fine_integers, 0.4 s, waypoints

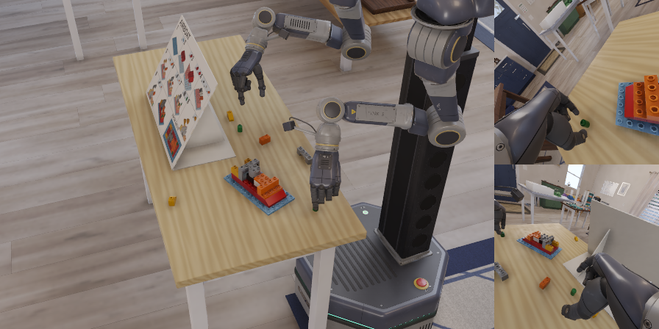R 337 -271 112, 0 38 -92, 89 42 17, 49, tips 15 3 124, 15 90 125, 6 44 75, -10 40 66, -21 39 60. L 318 134 39, 0 0 -100, -50 -86 0, 19, tips 15 -23 124, 15 -70 126, 7 -43 74, -10 -40 65, -22 -39 60. Base. Camera 861 1092 1111, -26 -71 -66, -93 36 -2
33744,-27114,11162,-15171,-24667,-4928,4866,1507,325,12441,1465,9026,12522,622,4355,7453,-968,4045,6646,-2125,3911,5978,31813,13421,3854,-30323,8181,16,1906,1487,-2251,12419,1501,-6991,12552,654,-4325,7436,-950,-4025,6549,-2151,-3907,5952,0,0,0

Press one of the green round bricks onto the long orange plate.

33731,-27105,11148,-15166,-24665,-4928,4931,1509,327,12499,1461,9021,12525,623,4357,7464,-972,4057,6655,-2097,3887,6029,31874,13327,2250,-30334,8187,-23,1202,1542,-2462,12428,1509,-6814,12514,633,-4321,7472,-948,-4020,6566,-2139,-3909,5954,-11,-15,1
